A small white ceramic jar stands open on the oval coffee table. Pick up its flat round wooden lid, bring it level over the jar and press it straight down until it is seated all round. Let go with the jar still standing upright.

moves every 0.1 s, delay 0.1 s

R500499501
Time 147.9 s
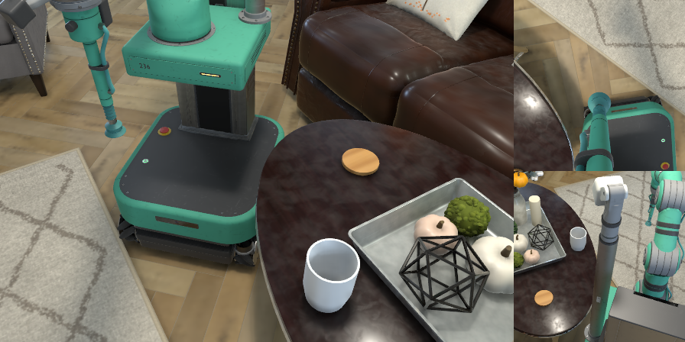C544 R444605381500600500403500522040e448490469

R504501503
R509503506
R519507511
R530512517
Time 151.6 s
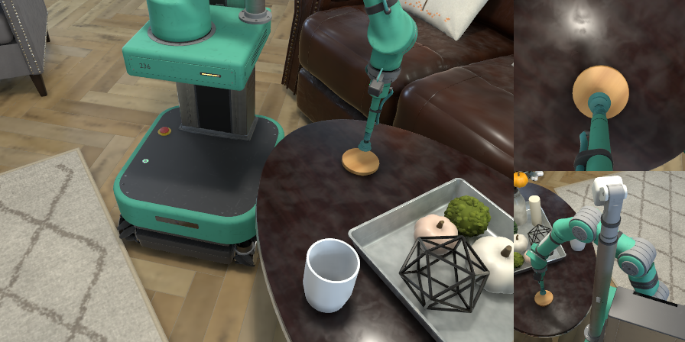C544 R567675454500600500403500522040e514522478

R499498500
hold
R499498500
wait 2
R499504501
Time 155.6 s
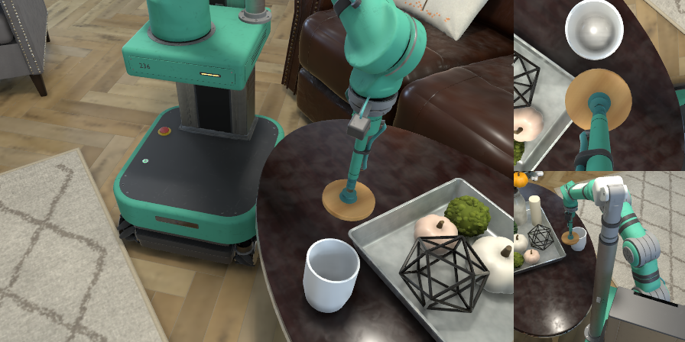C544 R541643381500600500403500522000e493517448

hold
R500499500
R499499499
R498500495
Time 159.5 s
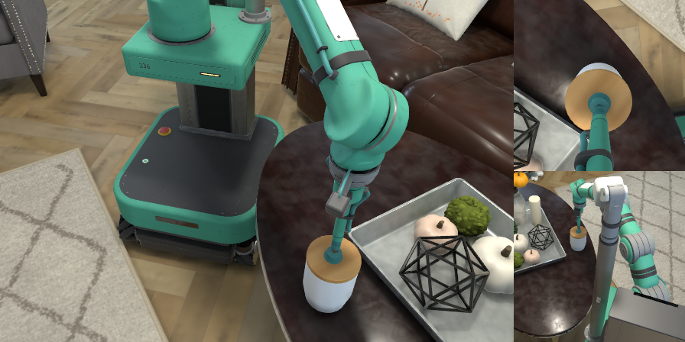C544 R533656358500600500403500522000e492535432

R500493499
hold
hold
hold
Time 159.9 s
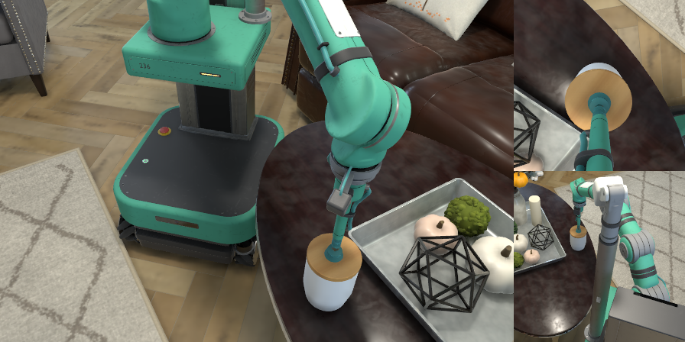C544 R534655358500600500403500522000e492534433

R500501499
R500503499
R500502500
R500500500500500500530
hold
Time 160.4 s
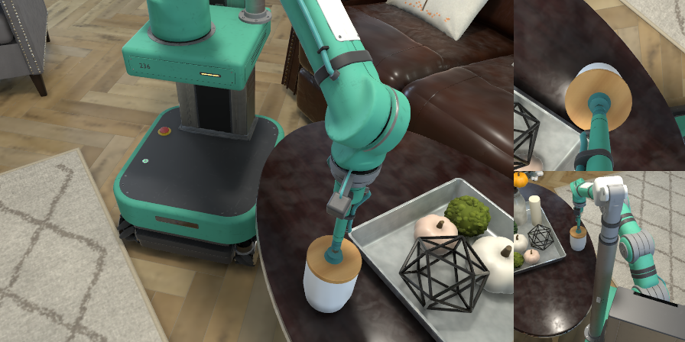C544 R534656358500600500403500522000e492535432

hold
hold
R499500501
hold
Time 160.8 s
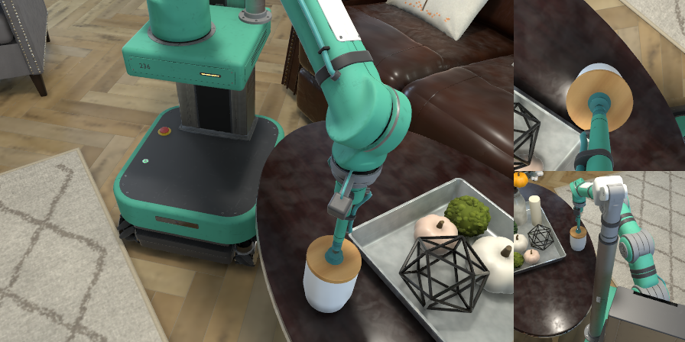C544 R534656358500600500403500522040e492535432

R499498501
R499494501
R499487501
R499475500
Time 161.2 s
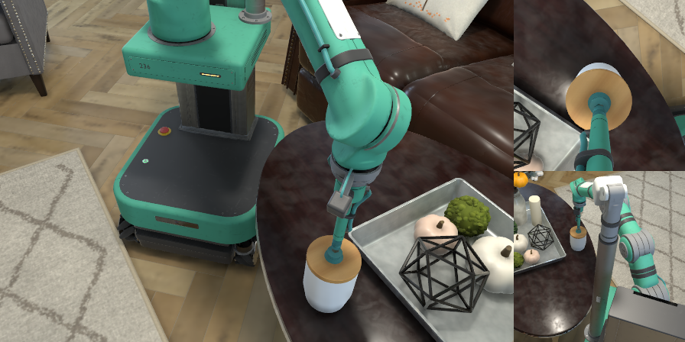C544 R534655358500600500403500522040e492534433

R500465500
R500461501
R499461501
R499469501
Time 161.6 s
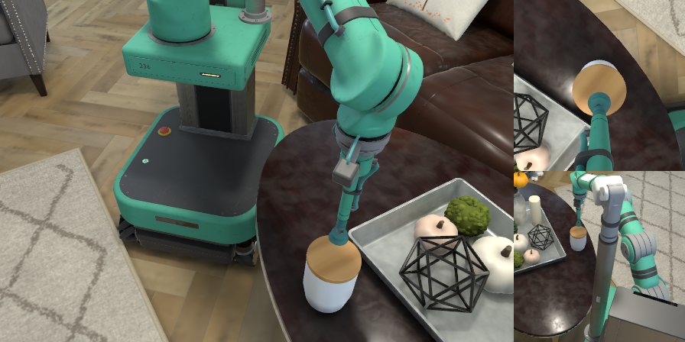C544 R534640358500600500403500522040e491527436

R499479500
R499491501
R500496501
hold
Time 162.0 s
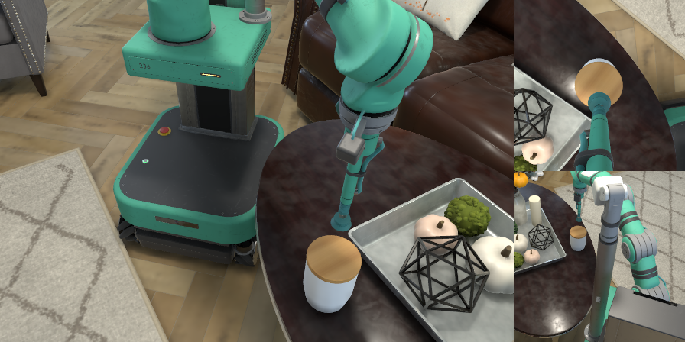C544 R534633358500600500403500522040e490523437

hold
hold
hold
R499498500
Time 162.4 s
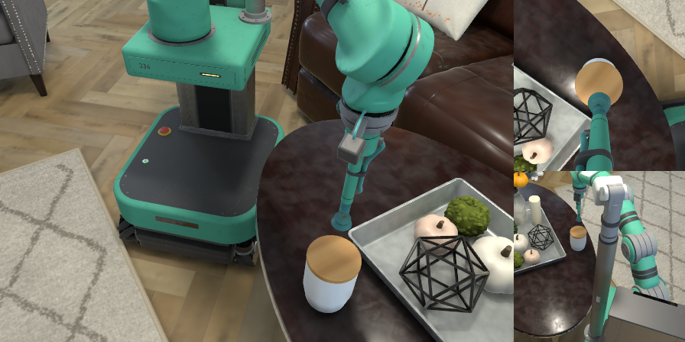C544 R534633358500600500403500522040e490524437

R499498501
hold
hold
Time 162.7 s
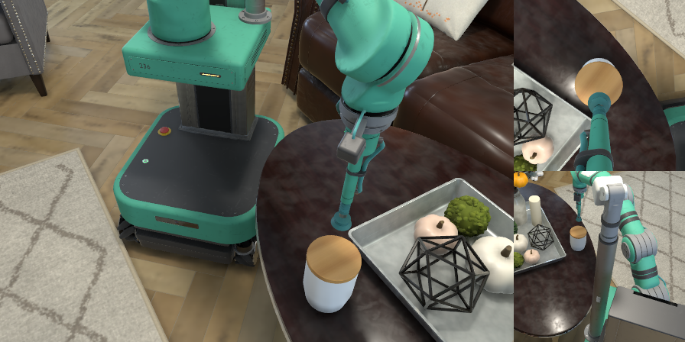C544 R534633358500600500403500522040e490523437

hold
hold
hold
hold
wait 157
done
